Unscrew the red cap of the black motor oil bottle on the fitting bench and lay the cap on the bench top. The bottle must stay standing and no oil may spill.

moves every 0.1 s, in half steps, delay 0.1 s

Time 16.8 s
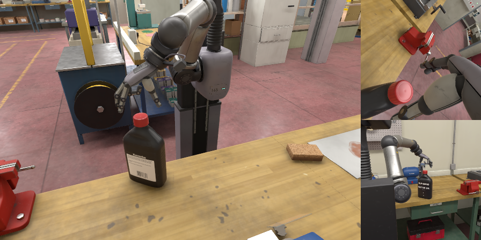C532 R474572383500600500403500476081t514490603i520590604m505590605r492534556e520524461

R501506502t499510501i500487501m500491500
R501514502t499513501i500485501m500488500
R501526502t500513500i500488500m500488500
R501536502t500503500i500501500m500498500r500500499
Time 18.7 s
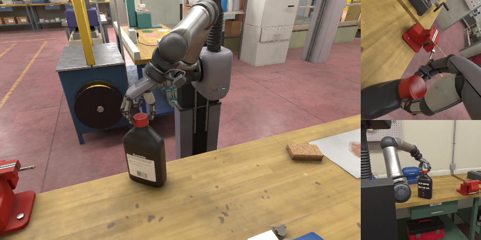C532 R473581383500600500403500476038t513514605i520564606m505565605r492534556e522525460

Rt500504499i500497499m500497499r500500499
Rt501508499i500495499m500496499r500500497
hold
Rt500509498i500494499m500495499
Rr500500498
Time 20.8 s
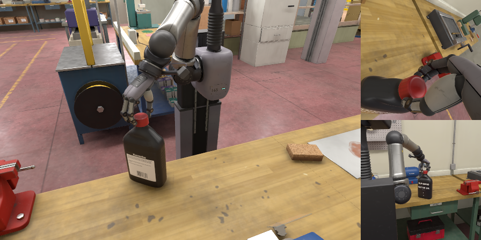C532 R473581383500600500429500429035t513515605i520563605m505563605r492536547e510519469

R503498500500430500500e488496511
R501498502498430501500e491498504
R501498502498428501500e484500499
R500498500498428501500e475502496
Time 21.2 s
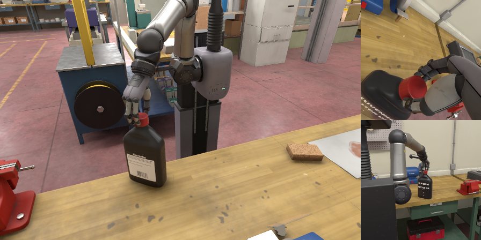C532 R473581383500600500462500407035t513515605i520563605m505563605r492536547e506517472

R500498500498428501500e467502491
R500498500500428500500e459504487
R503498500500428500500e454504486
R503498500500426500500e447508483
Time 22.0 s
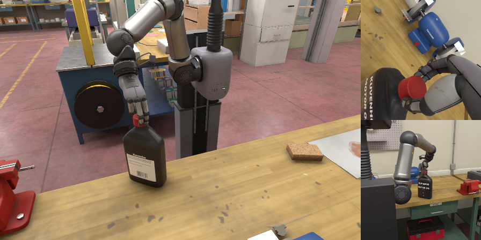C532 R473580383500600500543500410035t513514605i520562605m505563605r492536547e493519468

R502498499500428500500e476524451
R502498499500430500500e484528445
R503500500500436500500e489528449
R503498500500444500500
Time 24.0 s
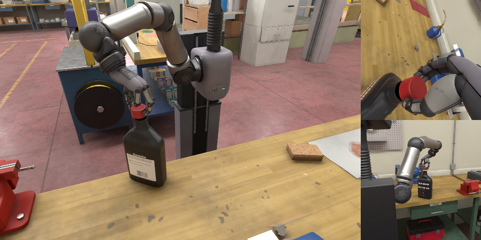C532 R473573382500600500590500456035t511514604i520562605m505563605r492537547e485527455

R433466474500530500500
R409480464500542500500t502509499i500496500
R401500460500548500500e463540465
R404528460498550501500e467540467
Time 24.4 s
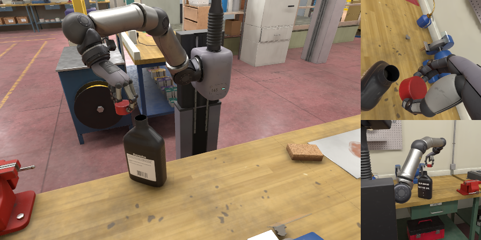C532 R460569377500600500579500439035t512514604i520562606m505563605r492537547e479532451

R408550462498550501500
R418578467498548501500
R426600471500544500500
R442618477501538502500
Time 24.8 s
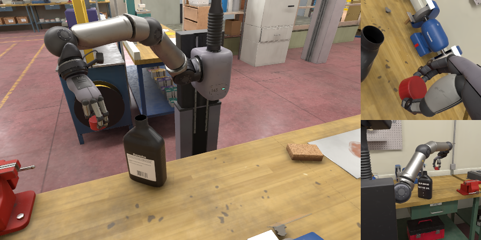C532 R447578371500600500562500421035t513514604i520562606m505563605r492537547e475537447

R457630484501530502500
R473636490498520501500e486528480
R481638494498512501500
R489638498
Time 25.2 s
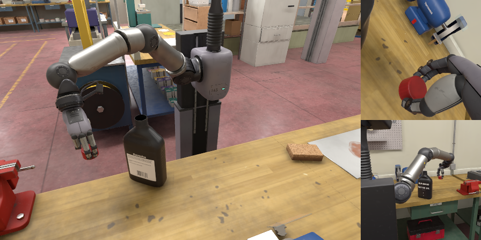C532 R439602368500600500547500412035t513514604i520562606m505563605r492537547e471543443

R494636499
R498624501
R501608502
R501582502
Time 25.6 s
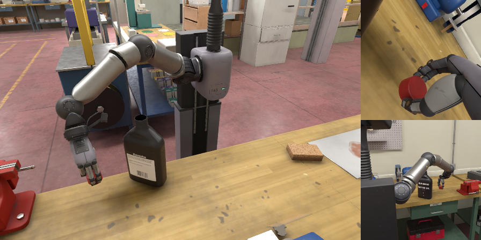C532 R438622368500600500546500411035t513514604i520562606m505563605r492537547e468548441

R502562503
R501542502e495524489
R501530502
R501518502
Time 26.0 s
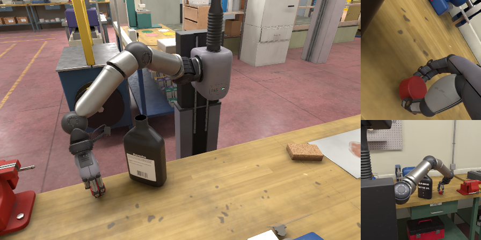C532 R438633368500600500546500411035t513514604i520562606m505563605r492537547e465555439

R501512502
hold
hold
hold
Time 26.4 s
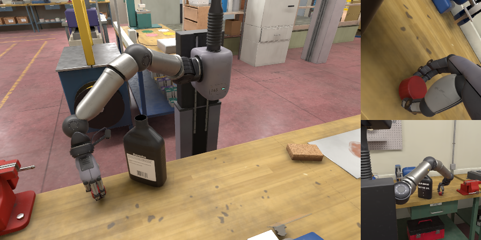C532 R438635368500600500546500411035t513514604i520562606m505563605r492537547e465555438

Rt501507499i499496499m500497499
Rt500502500i500499500m500499500
Rt500499500i500501500m500501500
Rt500498500i500502500m500502500
Rt500497500i500504500m500504500
Rt500496500i500505500m500505500
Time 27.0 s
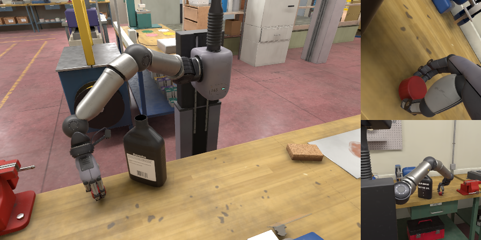C532 R438635368500600500546500411038t513513604i520563606m505564605r492537547e465556438

Rt500497500i500505500r500498504
Rt500499500m500502500r500497505
Rr500498506
Rr500499505
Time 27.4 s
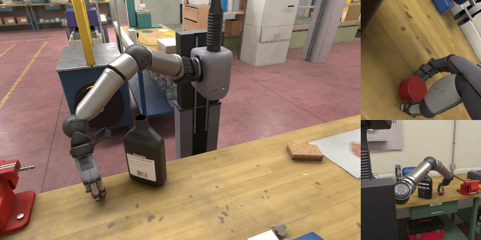C532 R438635368500600500546500411046t512510604i520569606m505569605r492534551e465556438

hold
hold
R504492502t500492500i500508500m500508500r500500501
R502482503t500484500i500516500m500517500
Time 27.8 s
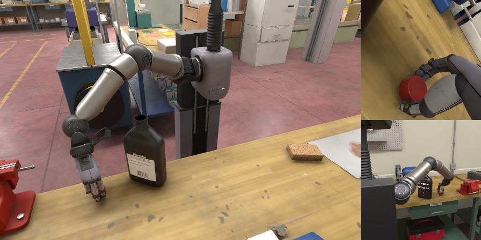C532 R438635368500600500546500411047t512510604i520569606m505569605r492534555e465556438

R502466503t500481499i500516499m500519500
R499450506
R498434511i500506499
R497422517
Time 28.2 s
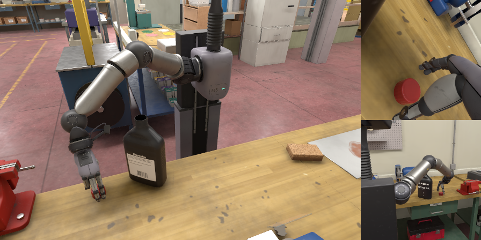C532 R438628368500600500546500411081t512490603i520587605m505589605r492534555e466552440

R496418525
R493418532
R491426533
R493436532
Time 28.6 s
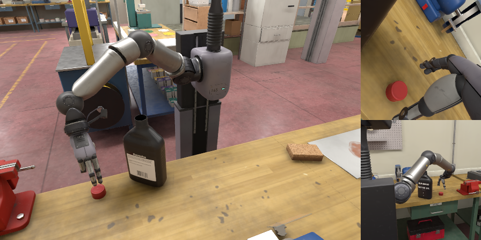C532 R437616372500600500546500411081t512490603i520589604m505589605r492534555e467546443

R494454526
R497470519e509486509
R498484511
R501492504
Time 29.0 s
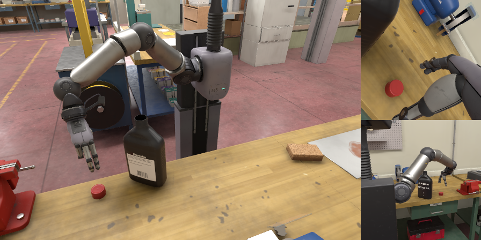C532 R436609376500600500546500411081t512490603i520589604m505589605r492534555e469540447

hold
hold
hold
hold
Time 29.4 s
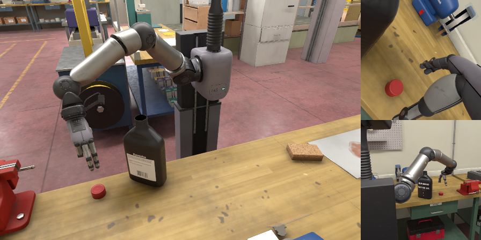C532 R435608376500600500546500411081t512490603i520589604m505589605r492534555e469540447

hold
hold
hold
hold
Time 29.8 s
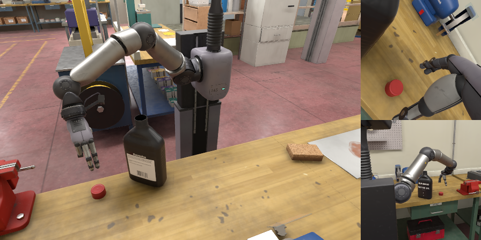C532 R436608376500600500546500411081t512490603i520589604m505589605r492534555e469540447

hold
hold
hold
hold
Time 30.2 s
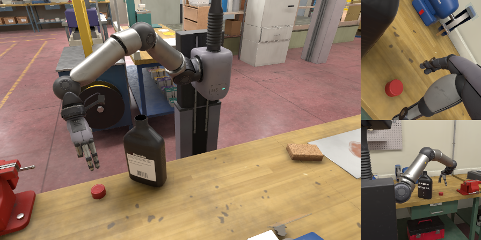C532 R436608376500600500546500411081t512490603i520589604m505589605r492534555e469540447

done
